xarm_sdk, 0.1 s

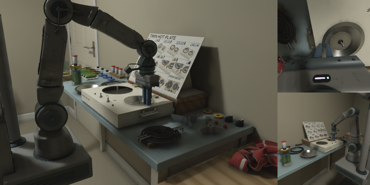R 436 -102 79, -1 -4 -100, -3 100 -4, 12. Base. Camera -83 -899 412, 49 82 -29, 86 -51 0
arm.set_servo_cartesian([435.7, -101.9, 79.4, -177.5, -0.4, -178.3])
arm.set_gripper_position(90)
base.move(0.0, 0.0, 0.0)

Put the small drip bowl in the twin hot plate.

arm.set_servo_cartesian([435.7, -101.9, 79.3, -177.6, -0.4, -178.3])
arm.set_gripper_position(206)
